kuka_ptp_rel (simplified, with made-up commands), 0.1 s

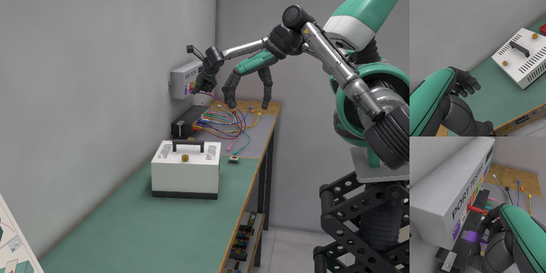R joints 129 35 -124 81 -109 86 -34, 674 -299 184, 48 -1 -88, -3 -100 -1, 7, tips 18 31 107, 18 61 108, 7 45 63, -10 43 56, -22 42 51. L joints -29 85 85 131 94 -97 36, 373 332 308, 0 0 -100, -100 0 0, 61, tips 15 -9 125, 21 -85 126, 4 -85 125, -12 -86 122, -27 -87 110. Torso joints 189. Base. Camera 247 1326 538, 22 -93 -30, -97 -23 1

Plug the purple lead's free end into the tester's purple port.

R: GRIP(0.0)
R: SET_ring({ring_x 0.1, ring_y -0.1, ring_z 1.3})
L: GRIP(60.7)
